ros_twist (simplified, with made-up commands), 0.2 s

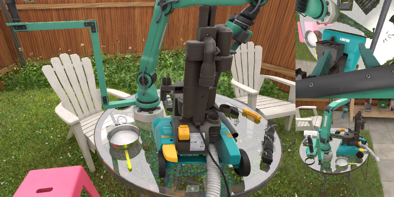R 197 282 351, -24 -35 -91, -16 94 -32, 61. Camera 826 -182 502, -88 19 -43, 23 97 -4

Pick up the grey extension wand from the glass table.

twist: {linear: {x: -0.004, y: 0.048, z: 0.004}, angular: {x: 0.12, y: 0.42, z: 0.90}}
gripper: {position: 0.061}
